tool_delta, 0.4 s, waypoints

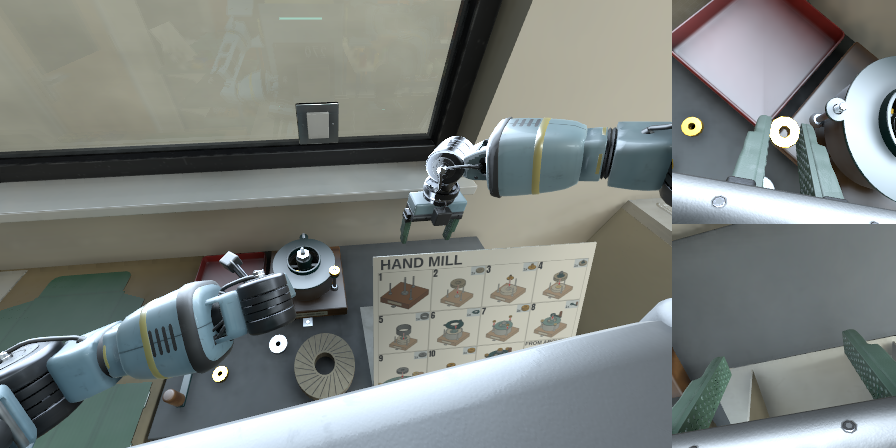R 218 473 432, 1 100 -1, 100 -1 9, 97. L -167 510 290, -33 80 50, 82 -1 57, 23. Base. Head -12 45. Camera 1434, 0 71 71, 100 0 0

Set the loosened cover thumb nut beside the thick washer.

R501500499 L432441536497500505490 B499500500 E500500
